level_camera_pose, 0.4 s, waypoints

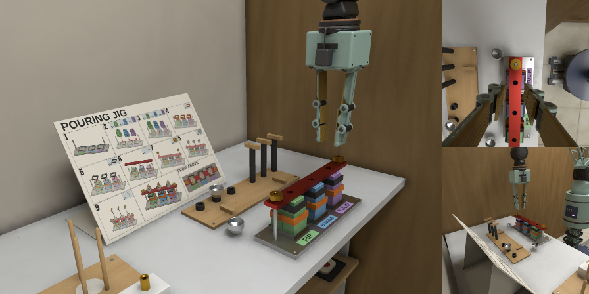R 262 258 825, 0 100 0, 64 0 -77, 37. Camera 456, -1 32 95, 100 3 0
R566565456500600500564500423037

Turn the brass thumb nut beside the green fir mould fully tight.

R559565449500600500596500473037
